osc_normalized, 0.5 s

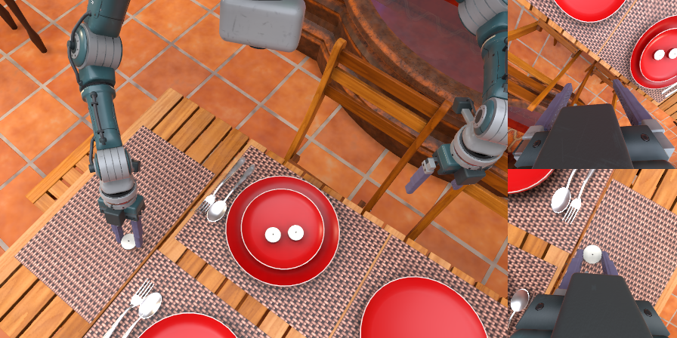R 398 -330 775, 36 -12 -93, -33 -94 0, 34. L 397 295 941, 0 0 -100, 0 -100 0, 80. Camera 654 -75 1636, -42 4 -91, 10 100 0

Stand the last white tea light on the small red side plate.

[-0.070, 0.691, 0.085, 0.003, -0.005, 0.312, 0.40, 0.000, 0.000, 0.000, 0.000, 0.000, 0.000, -1.00]
